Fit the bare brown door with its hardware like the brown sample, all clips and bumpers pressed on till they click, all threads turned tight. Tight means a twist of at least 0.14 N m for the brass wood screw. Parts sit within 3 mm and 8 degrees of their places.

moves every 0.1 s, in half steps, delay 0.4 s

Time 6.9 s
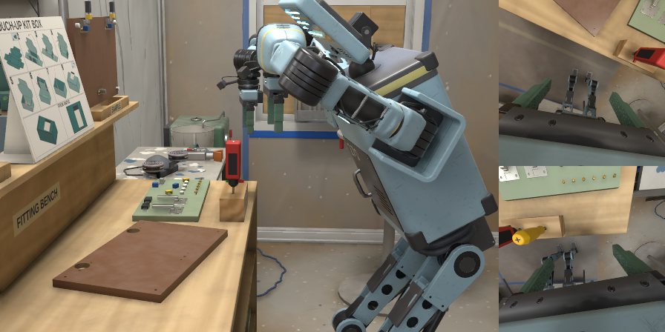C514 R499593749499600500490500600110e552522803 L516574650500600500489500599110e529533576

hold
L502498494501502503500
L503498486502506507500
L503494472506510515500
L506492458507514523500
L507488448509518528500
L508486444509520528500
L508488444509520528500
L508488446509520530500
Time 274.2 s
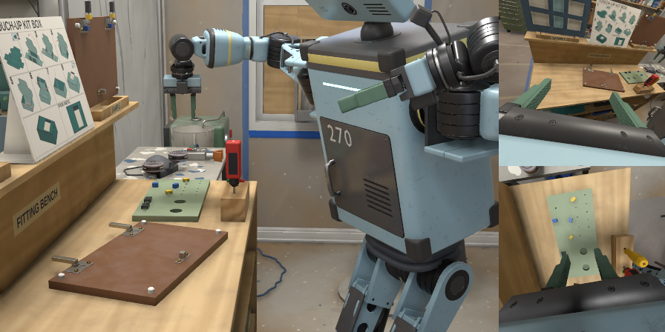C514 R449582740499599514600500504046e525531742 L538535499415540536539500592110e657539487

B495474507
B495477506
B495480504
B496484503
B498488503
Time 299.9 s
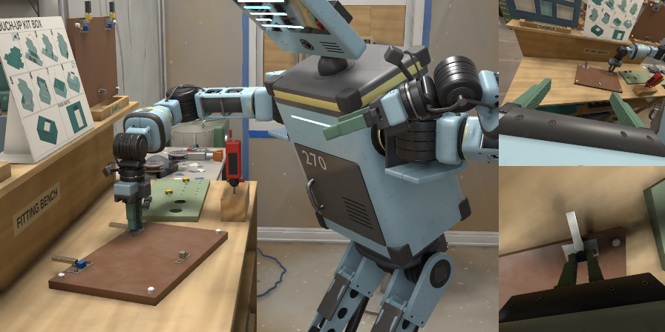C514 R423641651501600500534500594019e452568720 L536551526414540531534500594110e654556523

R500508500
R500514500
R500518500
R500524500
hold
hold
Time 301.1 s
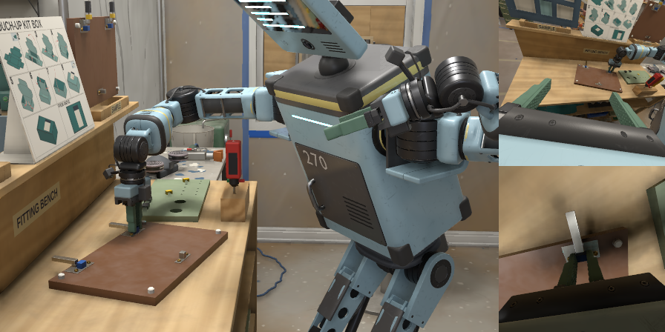C514 R423642650500600500534500594019e452569719 L536551526414540531534500594110e654556523

hold
R500498500
R500482500e500488500
R501466503500500500503e501480504
R502462518502502501500
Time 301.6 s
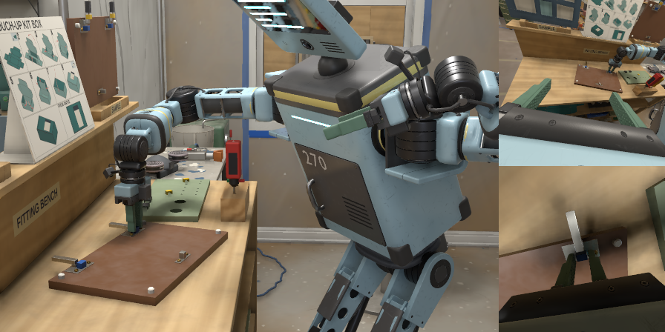C514 R423641650500600500534500594025e452569720 L536551526414540531534500594110e654556523

R508470539501506503505
R511480569503510505500
R514494596504514506504
R517498607504516508500
R519498608504516508503
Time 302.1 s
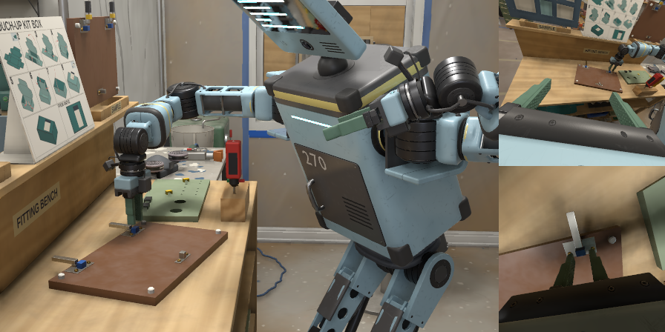C514 R424636652500600500535500594028e452566722 L536551526414540531534500594110e654557523

R519498608504516506500
R517500607506516506504
R517500607506516508500
R519498608504514508504
R519498608504514506500
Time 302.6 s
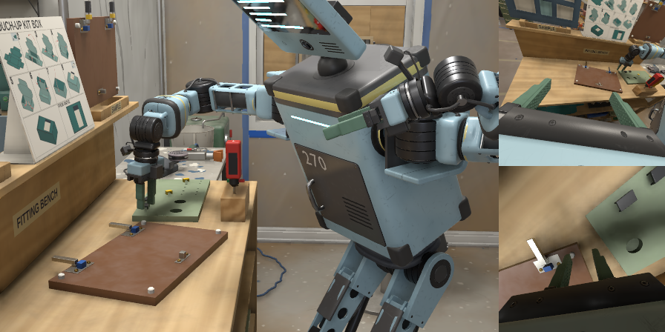C514 R428633677494600503547500588039e466565742 L536551526414540531534500594110e654557523

R517502607506516506500
R517504607506516506500e585502541
R519502608506516506500e584506532
R519504608506516506500
R519506608506516506500
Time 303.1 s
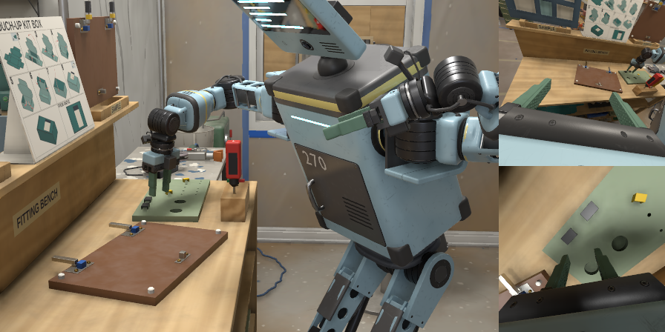C514 R433633706488599509559500581047e489564759 L536551526414540531534500594110e654557523

R518508609507516504500
R517506607507516504500e562500510
R517506607506516506500e559502507
R519506608506516506500e551498505
R518506603507516504500e546500503
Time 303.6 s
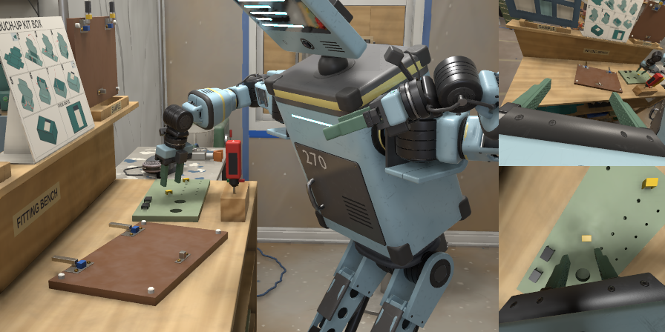C514 R439634736484597516571500571047e511564767 L536551526414540531534500594110e654556523

R515506594507514504500
R512504571505510504500
R509500549505508504500
R505502529
R502502518502502501500
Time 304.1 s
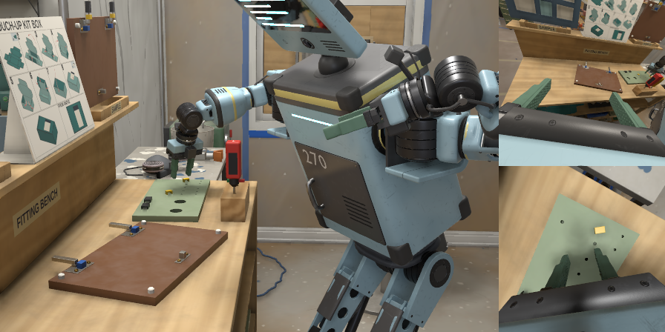C514 R444635766483595524581499559047e526564769 L536551526414540531534500594110e654556523

hold
hold
R500500500
hold
hold
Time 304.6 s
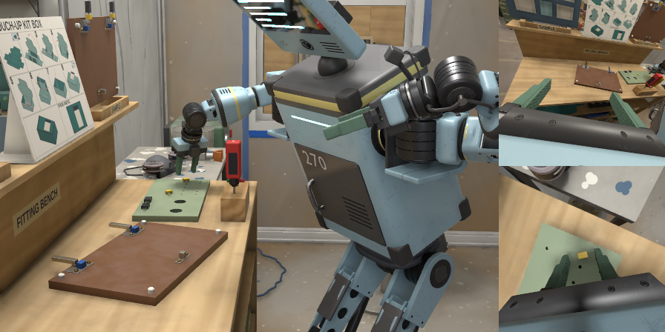C514 R446636778482594529584499554047e530564769 L536551526414540531534500594110e654556523

R501510498499500502488
R501522496499498502484
R501526496
R499524497
R500518500
R500510500
R500506500
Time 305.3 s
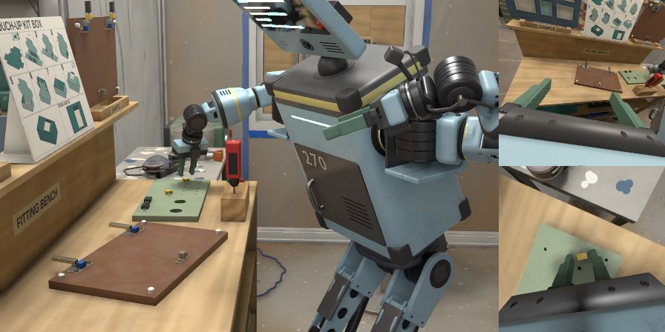C514 R446639778481594529584500554031e530564769 L536551526414540531534500594110e654556523

hold
hold
R500500500500500500470
hold
hold
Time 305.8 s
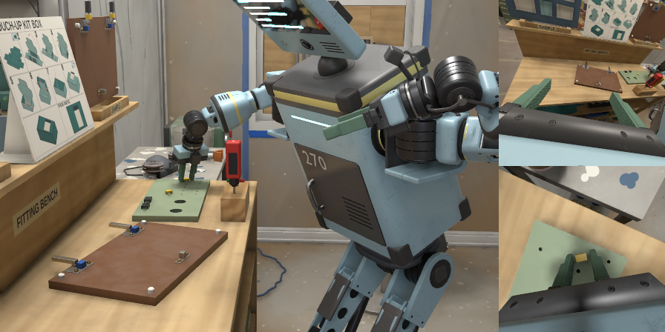C514 R446643778481594529584500555031e528564769 L536551526414540531534500594110e654556523

hold
hold
hold
R500482500e506504500
R499462496e506498500
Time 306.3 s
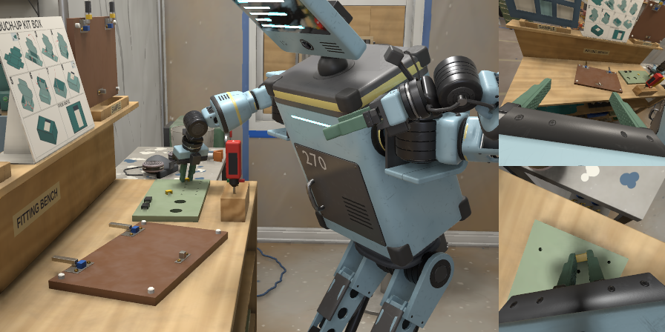C514 R446643778481594529584500555020e528564769 L536551526414540531534500594110e654556523

R494442479500498500500e506492500
R489434458501496498500e500492500
R480456428501492498500
R473484404500490500500
R470498393500490500500
R471502391500490500500
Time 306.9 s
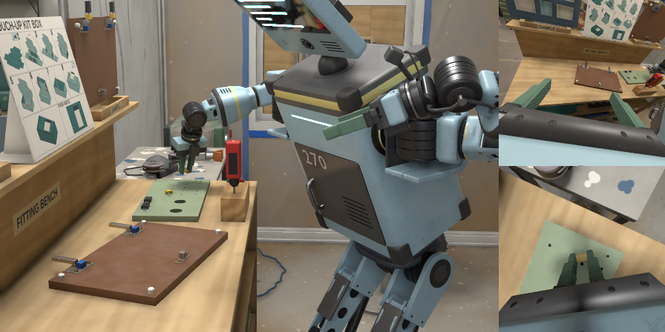C514 R445633775481594528583500556020e530564769 L536551526414540531534500594110e654556523

R470502393500488500500e431508492
R470500393498488499500e428510488
R470500393498490499500e420506482
R470502393500490500500e413504475
R471502391500488500500
